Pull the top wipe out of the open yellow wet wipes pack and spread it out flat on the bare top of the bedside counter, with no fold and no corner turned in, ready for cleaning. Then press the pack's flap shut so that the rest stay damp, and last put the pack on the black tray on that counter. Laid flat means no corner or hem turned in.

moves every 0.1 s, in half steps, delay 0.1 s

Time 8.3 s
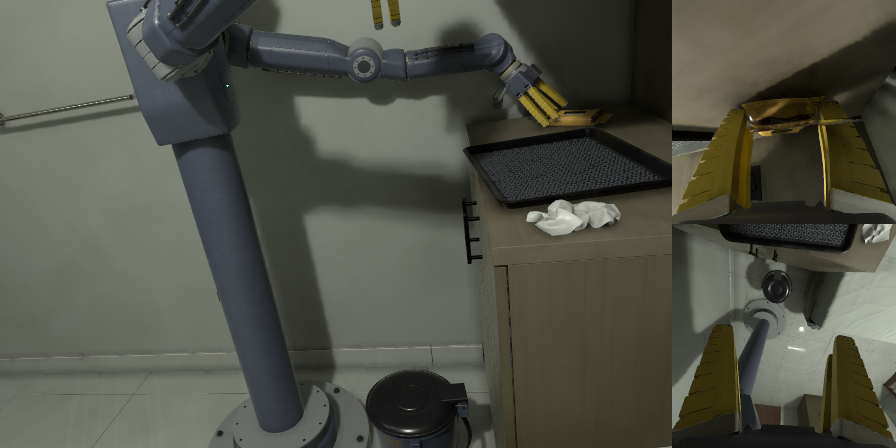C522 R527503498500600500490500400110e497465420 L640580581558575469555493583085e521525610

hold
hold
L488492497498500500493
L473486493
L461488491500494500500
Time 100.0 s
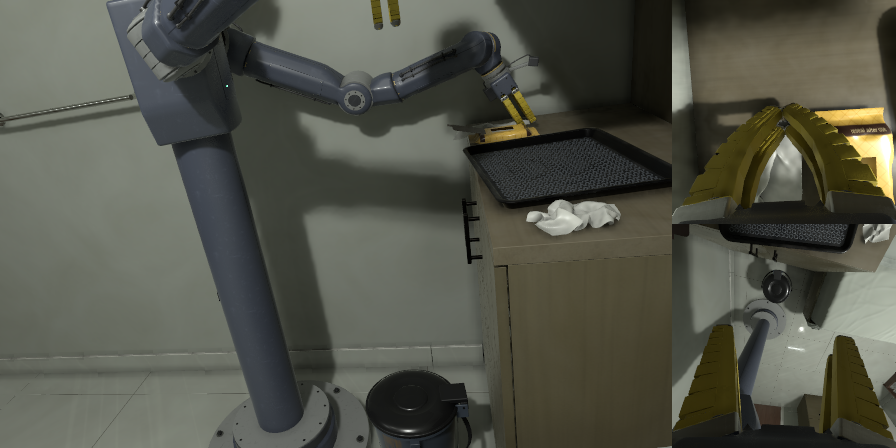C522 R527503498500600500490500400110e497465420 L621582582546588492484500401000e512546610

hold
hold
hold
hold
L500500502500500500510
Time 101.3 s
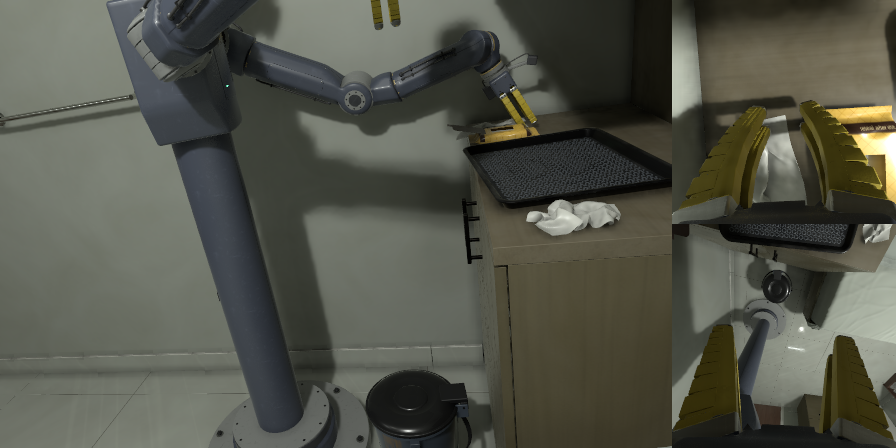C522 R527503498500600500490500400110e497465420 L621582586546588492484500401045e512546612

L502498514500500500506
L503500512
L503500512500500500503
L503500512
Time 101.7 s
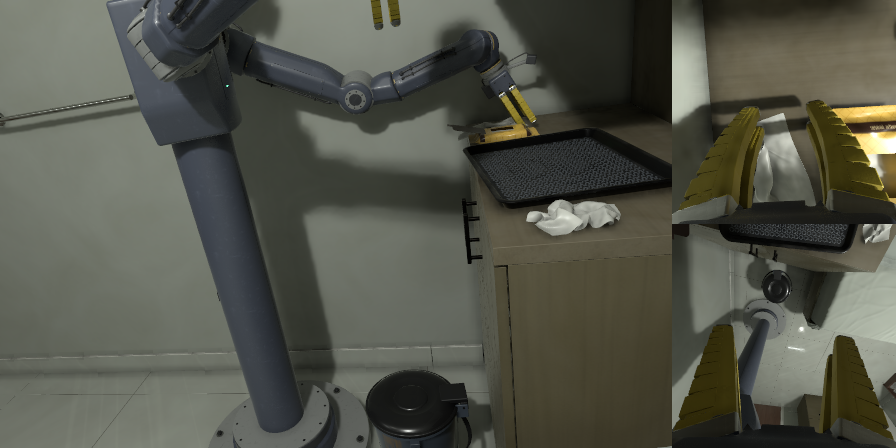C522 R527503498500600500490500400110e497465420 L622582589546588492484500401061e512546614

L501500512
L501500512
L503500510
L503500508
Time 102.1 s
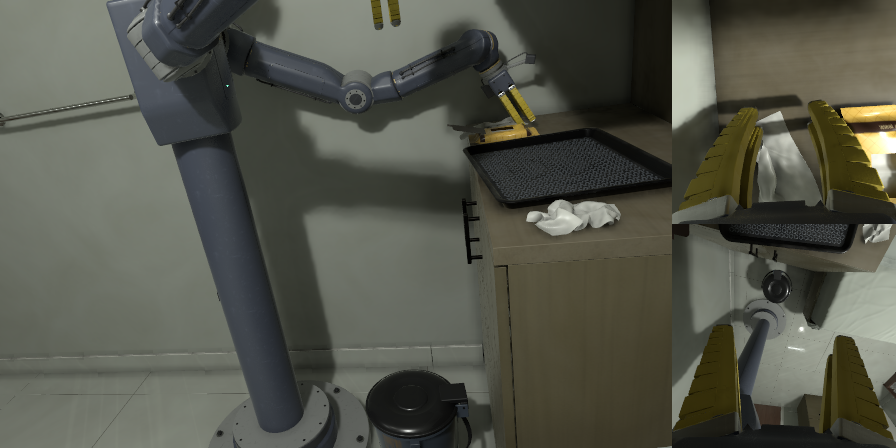C522 R527503498500600500490500400110e497465420 L622582591546588492484500401061e512546615

hold
L500500502
hold
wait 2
L513500494500500496500
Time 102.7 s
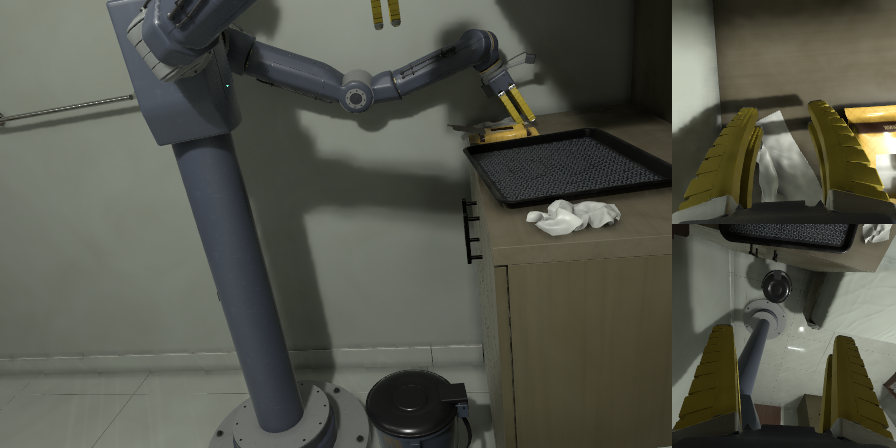C522 R527503498500600500490500400110e497465420 L622582592546588492484500401061e512545615

L527500489499502492500
L535500486499502492500
L534500484499500490500
L532500480499500488500
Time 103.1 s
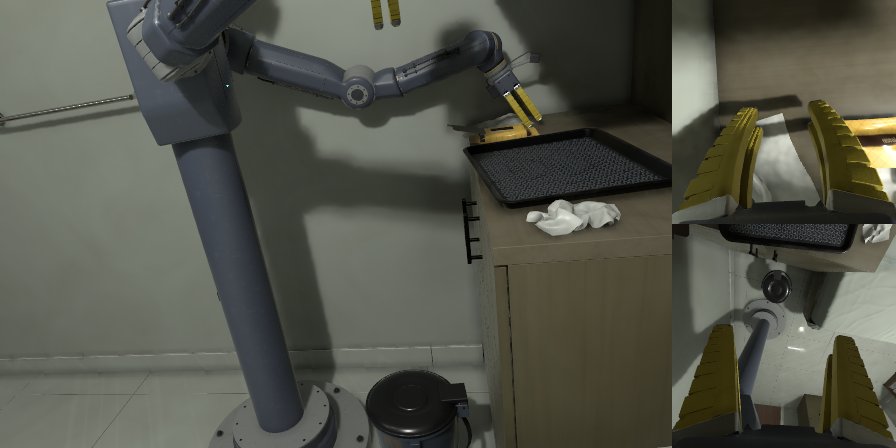C522 R527503498500600500490500400110e497465420 L628581590551586491483500401061e515540613

L527500475499500490500
L519500470499500492500
L510500467499500494500
L505498471498500496500
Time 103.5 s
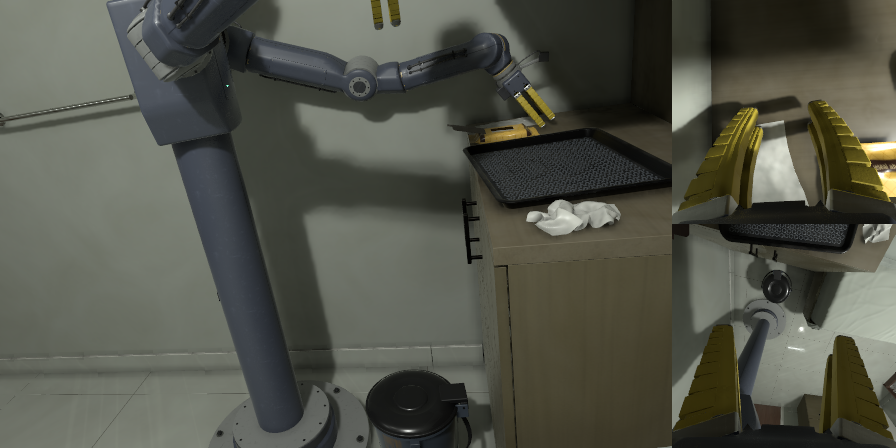C522 R527503498500600500490500400110e497465420 L633581584556582491483501401062e517536609

L503494475498500496500
L502486486
L500478498500500500489
L495470509500498500500
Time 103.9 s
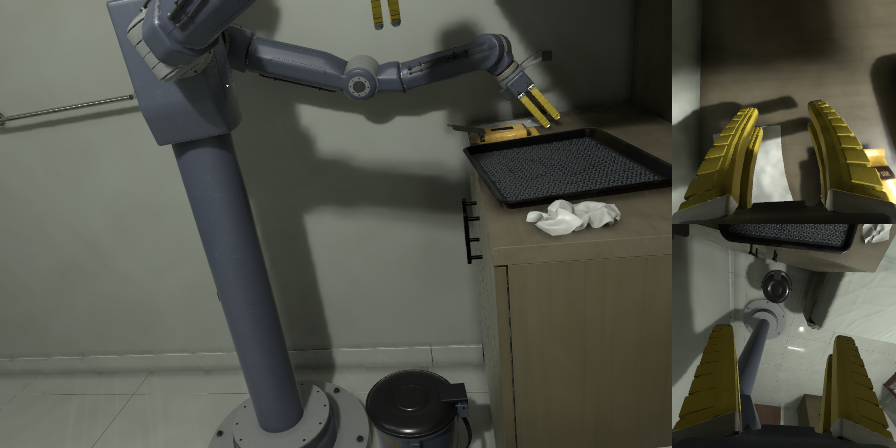C522 R527503498500600500490500400110e497465420 L634579579558581490483500401061e517536608

L492464515500496500472
L486458522500496500500
L479452525500496500460
L465458526
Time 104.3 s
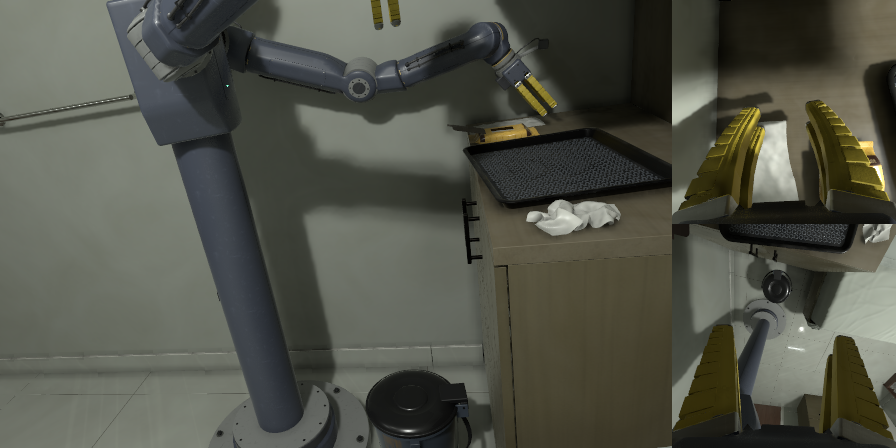C522 R527503498500600500490500400110e497465420 L631570583558581492486500401045e515540612

L452468524500498500474
L452482520
L459492515e478538503
L477498509
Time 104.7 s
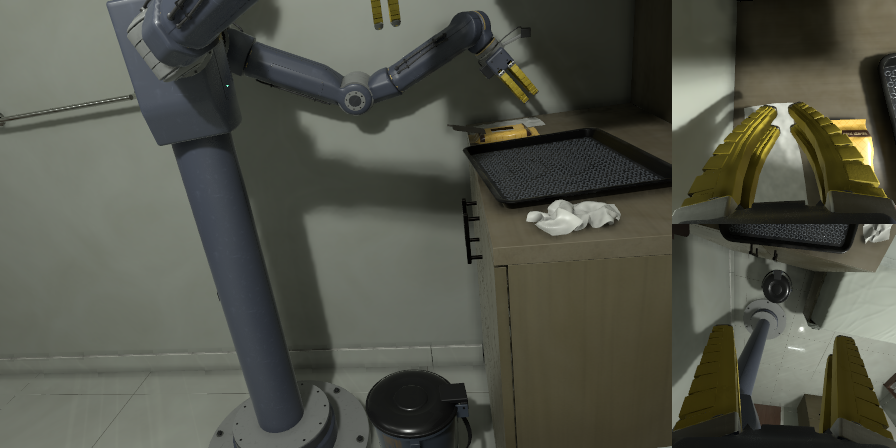C522 R527503498500600500490500400110e497465420 L622564588559581493487500401014e510550615

L492500501
hold
hold
L497508504500500502504
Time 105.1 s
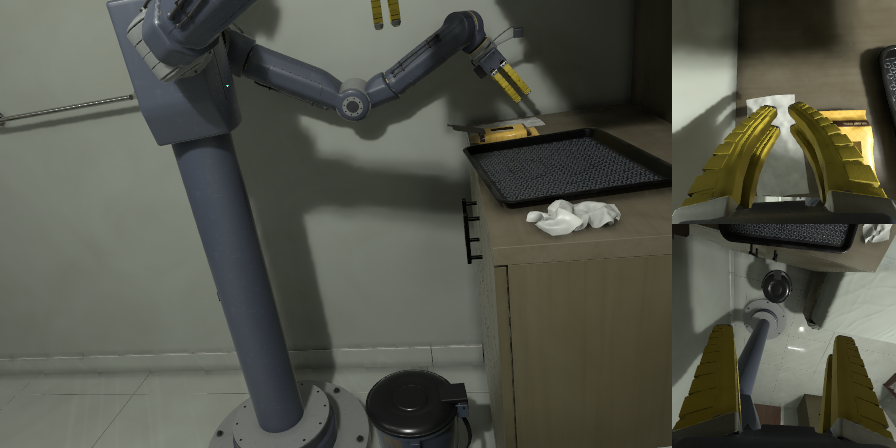C522 R527503498500600500490500400110e497465420 L620564589558581492487500401014e509551615

L491518509501498506517
L486528514501498508500
L484532518501498510526
L482536520501496510500
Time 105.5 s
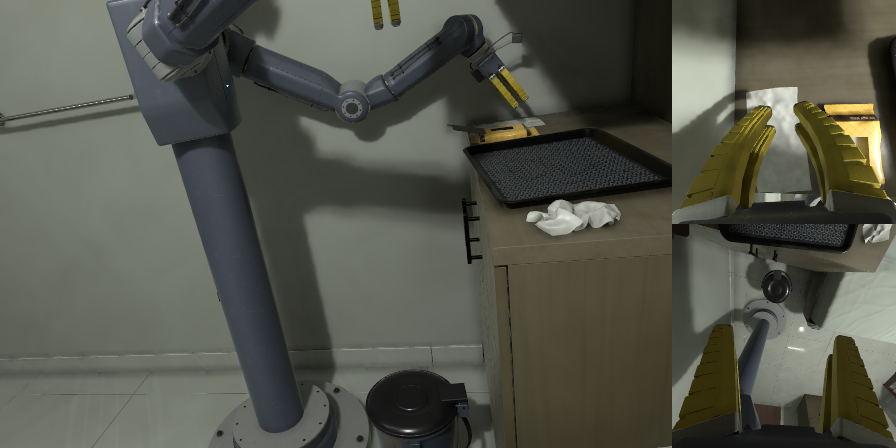C522 R527503498500600500490500400110e497465420 L617569592554584494488500401040e508553616

L484534518501496508505
L488530514501498506500
L491526509500500504500
L493528505
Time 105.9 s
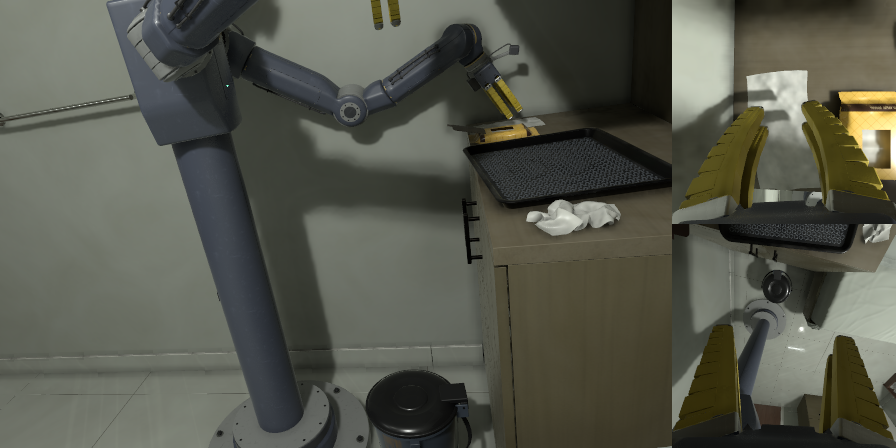C522 R527503498500600500490500400110e497465420 L614575595550586495490500400046e507555617

L496526502
L498516502
hold
hold
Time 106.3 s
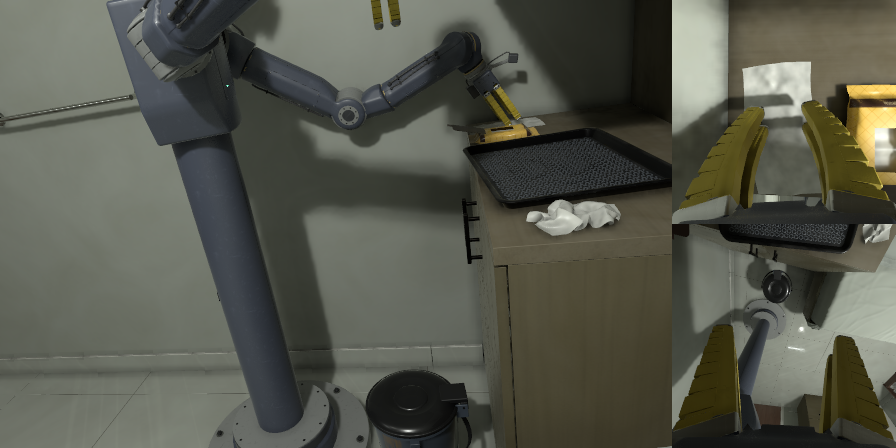C522 R527503498500600500490500400110e497465420 L614580595550587495490500401046e505557618

hold
L500500502
L500504500
L500508500
L500510500
L500510500
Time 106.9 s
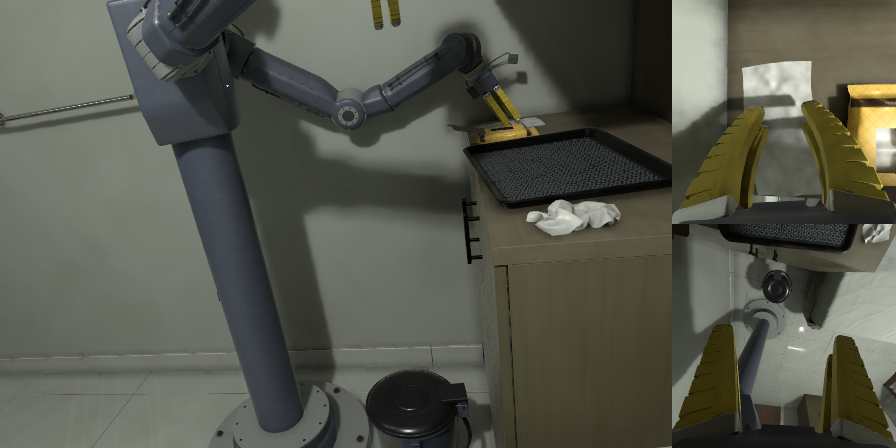C522 R527503498500600500490500400110e497465420 L614580595550587495490500401046e505557618

L500510500
L500500500500500500497
hold
hold
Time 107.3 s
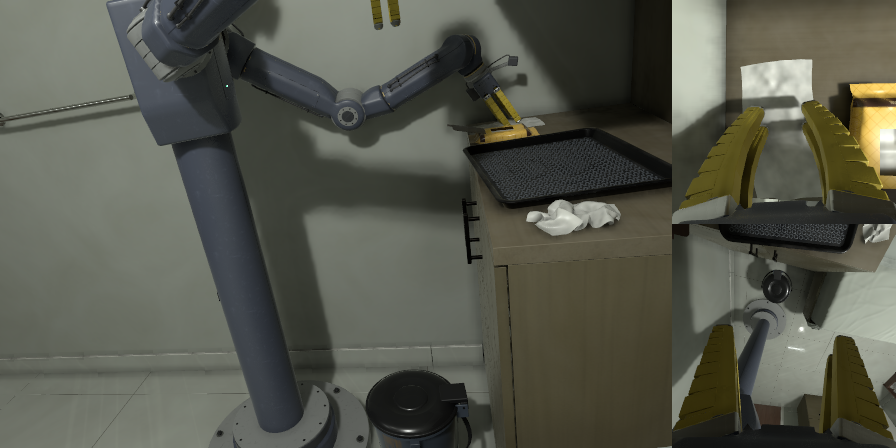C522 R527503498500600500490500400110e497465420 L614581595550587495490500401046e505558618

hold
hold
hold
hold
L508502501500502500500
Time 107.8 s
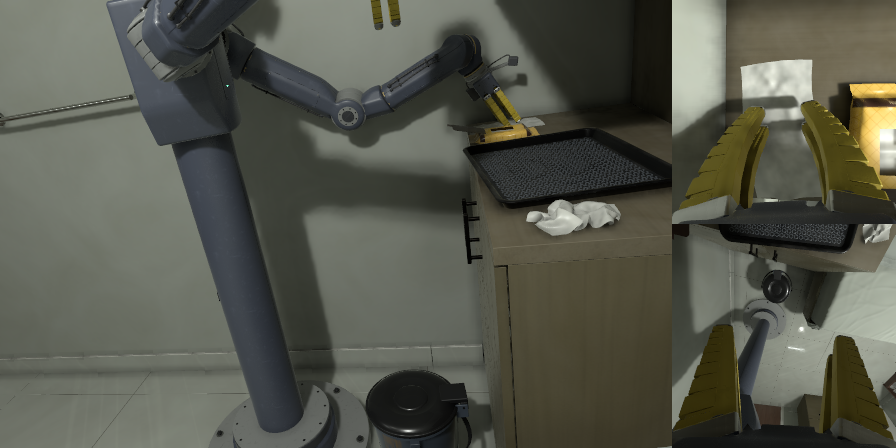C522 R527503498500600500490500400110e497465420 L614581595550587495490500401045e505557618

L516502500500504500500
L522502499500506500500
L524502499500508500500
L520498500500508500500
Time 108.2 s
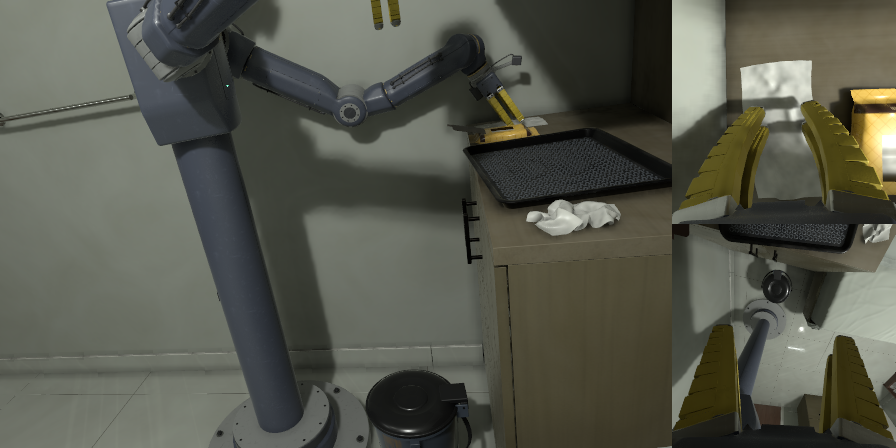C522 R527503498500600500490500400110e497465420 L617582595549587493486500401044e508553619

L514492500500506500500
L502480496
L491468491500500498507
L476460481
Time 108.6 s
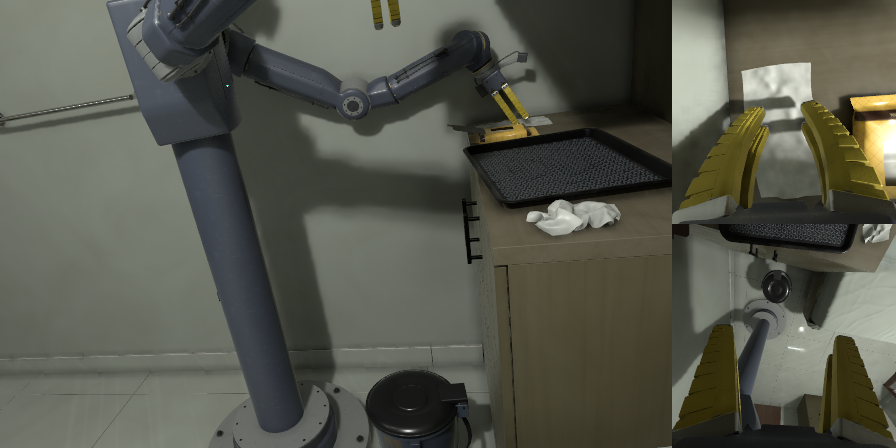C522 R527503498500600500490500400110e497465420 L619578595549587492483500401045e509551619

L462452470500500498513
L458448465500500496500
L458450467500498498507
L464458472500498498500
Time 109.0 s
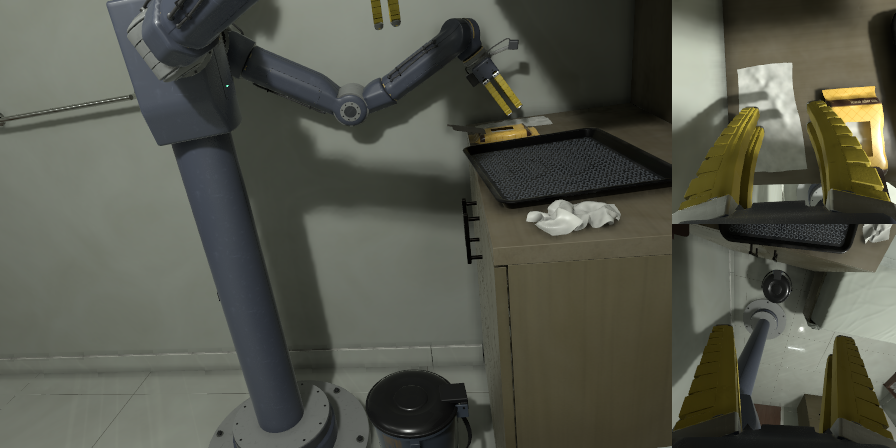C522 R527503498500600500490500400110e497465420 L612569589551585492483501401058e507555616

L473470479
L487486490
hold
L500500500
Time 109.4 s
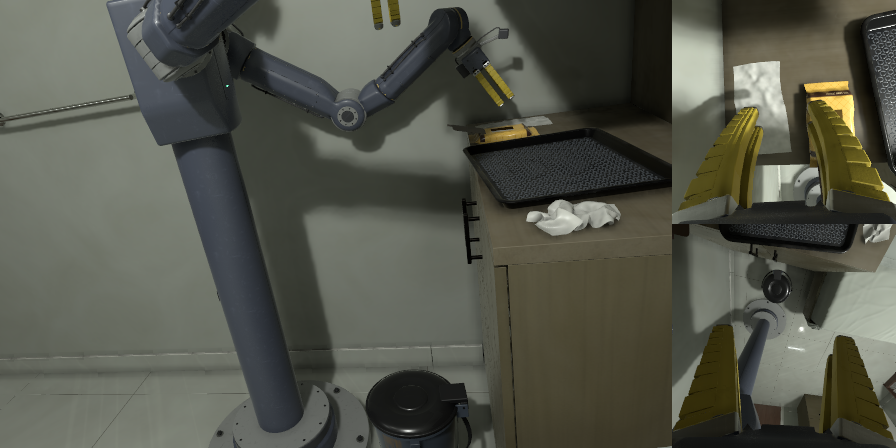C522 R527503498500600500490500400110e497465420 L606563585552585492484501401061e505557612

hold
L498498500
L484494498e490510487
L465488494500502500504
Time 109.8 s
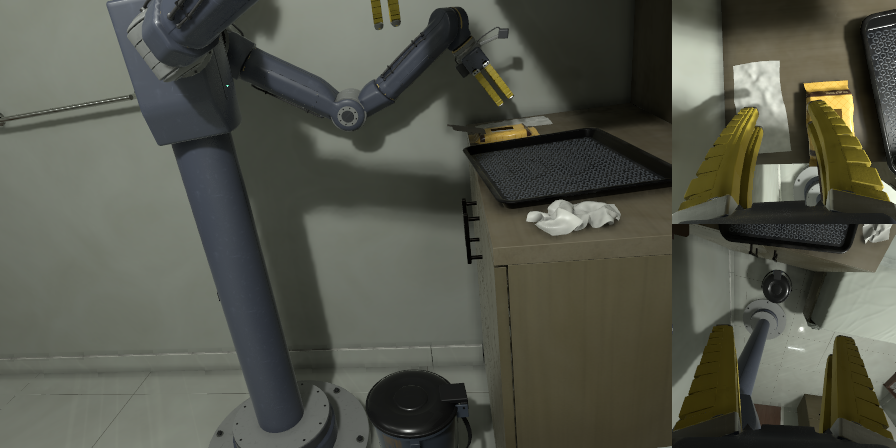C522 R527503498500600500490500400110e497465420 L606562585552585492484501401061e505557612

L445484493500502502500
L431480492500502502508
L420482489
L416488492500500504500
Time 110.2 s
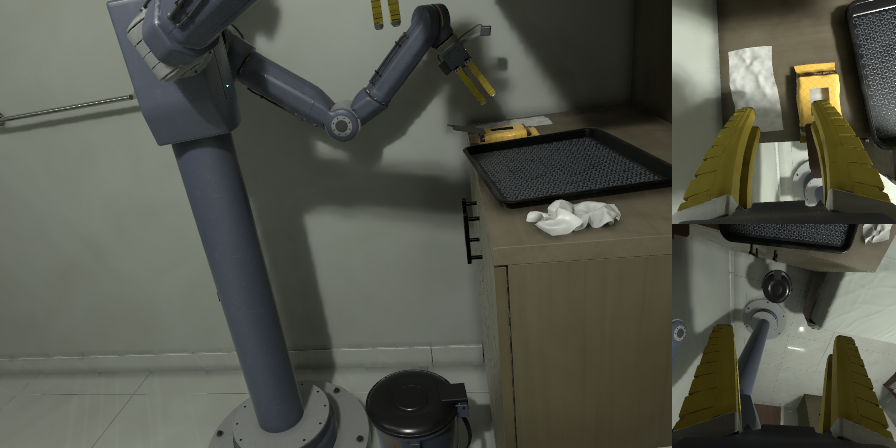C522 R527503498500600500490500400110e497465420 L590558583552585491482500402070e497565604

L413504494e455538463
L409518497500502504500
L409532501e439550475
L415540500500500504500e440550501
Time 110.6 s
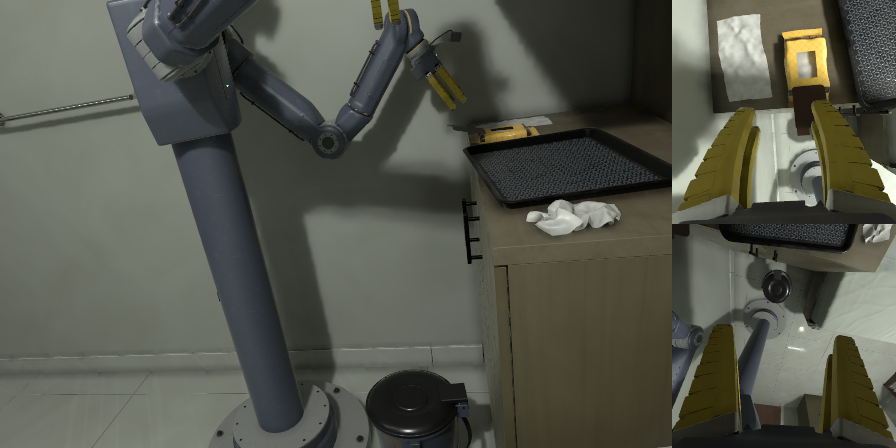C522 R527503498500600500490500400110e497465420 L573560582551586490481500402070e489573598

L426544503502500504500e446546521
L440546501e450540520
L468550498500500504500e464530537
L496554497e483520556
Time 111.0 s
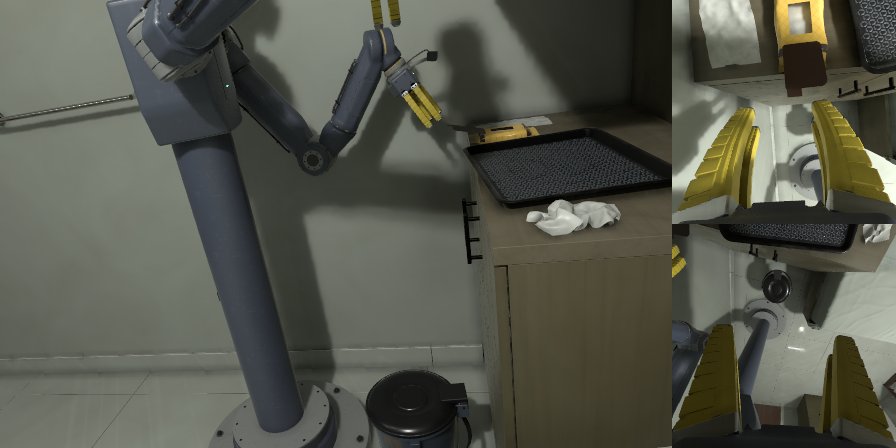C522 R527503498500600500490500400110e497465420 L558569582550586491481500402070e476583601

L510550499e493512555
L512540497e495506543
L508522499e497504525
L502508502e497502508
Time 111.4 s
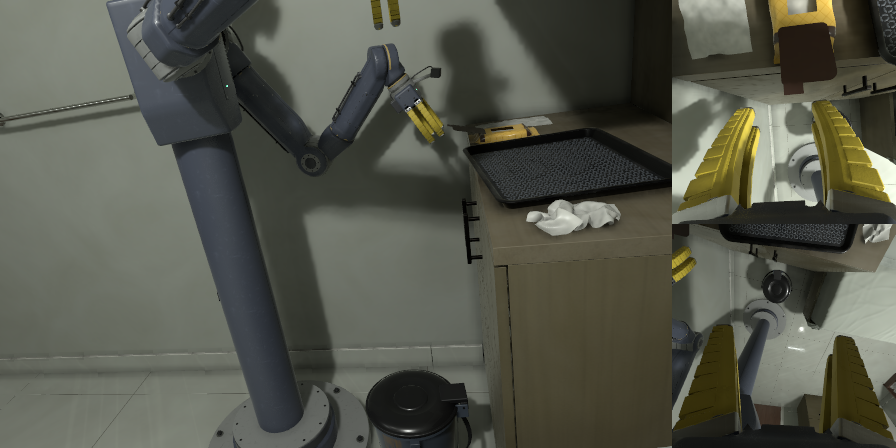C522 R527503498500600500490500400110e497465420 L560579582549587491482501402070e474586613

hold
hold
L514500496
L528498495
